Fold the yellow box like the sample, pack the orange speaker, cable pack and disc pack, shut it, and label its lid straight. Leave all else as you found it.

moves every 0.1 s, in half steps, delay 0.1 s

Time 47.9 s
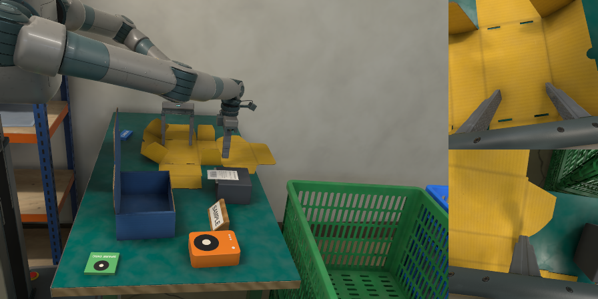C525 R514664582500600500512500401000e471574512 L464672617504596471401500488099e395569673

R484478496
R476466496
R465456495500500500500
R453452494499500498500
R442452493501500496500
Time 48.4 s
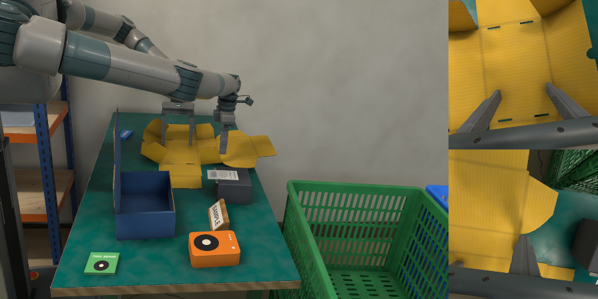C525 R511659581501600500513500401000e475572506 L464672617503596471401500488099e395569673

R431460491502500491500
R425466489503500487500e524492456
R421478490502500483500e516496460
R421488490502500483500
R425498491502500483500
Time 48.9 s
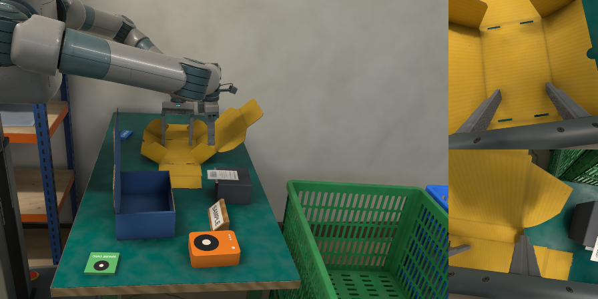C525 R499651580511599501513500401000e481568496 L464672617504596471401500488099e395569673

R431506491502500485500
R440512491503500487500
R448516493501500489500
R461518494
R472518495
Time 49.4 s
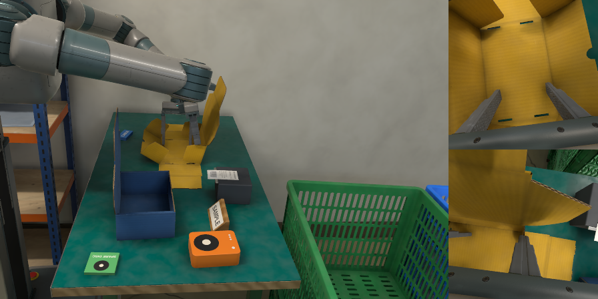C525 R486651579522598503513500401000e482568494 L464672617504596471401500488099e395569673

R482516496
hold
hold
hold
hold
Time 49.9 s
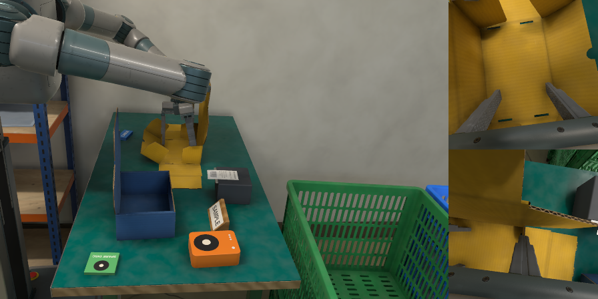C525 R483653578522597503513500401000e482569494 L464672617504596471401500488099e396569673

L497490497
L497462497
L497424497e489462513
L496388499
L483378507502500501500
L463388518507500502500
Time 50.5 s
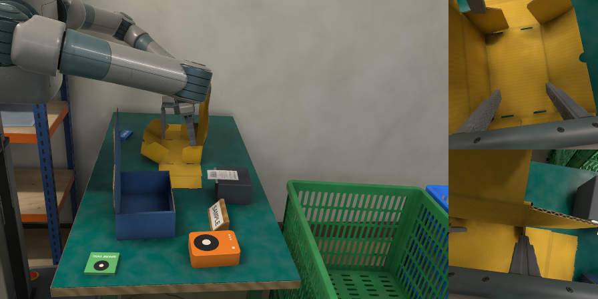C525 R483652578522598502513500401000e482569494 L464663617504596471401500488100e394565675

L436420538513500503500
L411456555519500503504
L401494562521498503500
L406518558519498503500
L435538542515500502500
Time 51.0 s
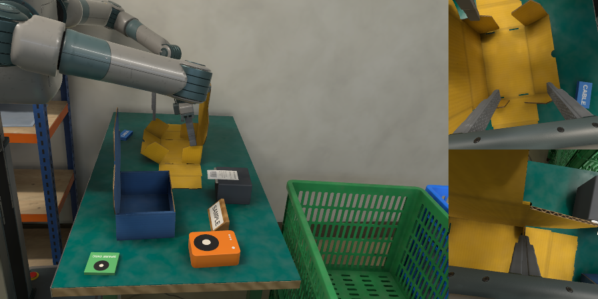C525 R483653578522598503513500401000e482569494 L452649625503598480401500488104e381556680

L469544523
L500532508
L520510505501500502500
L532490504
L538480504500500500497e532494496
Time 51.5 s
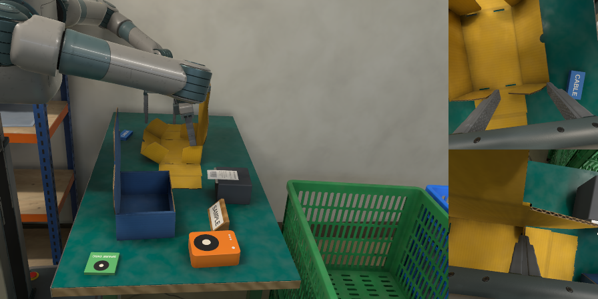C525 R483653578522598503513500401000e482569494 L445655631502599486401500488104e376557680

L542478503
L544480503502500499492
L548486502
L549494504500500500494
L549500504
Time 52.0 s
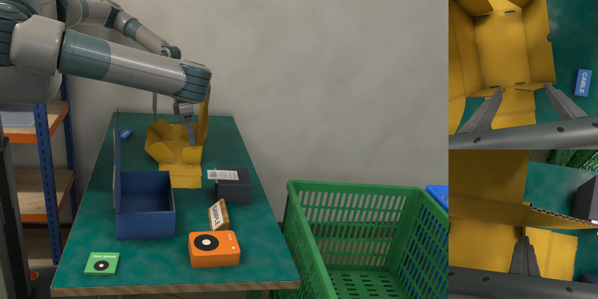C525 R483653578522598503513500401000e482569494 L453651632501599486401499488095e383556679

L549506506499498498493
L547512504
L544516503501500498493
L532518502
L518516499
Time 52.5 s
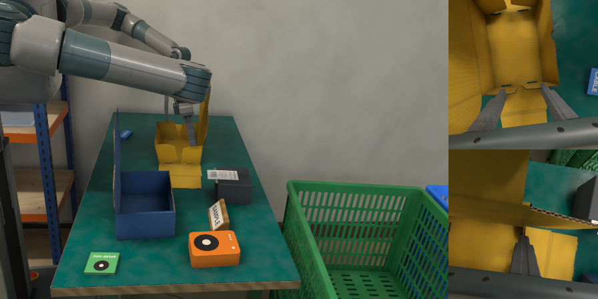C525 R483653578522598503513500401000e482569494 L463652633501599486401499487076e390558677

hold
L505512495501500498492
L505512486
L502512477500500500505
L503514466
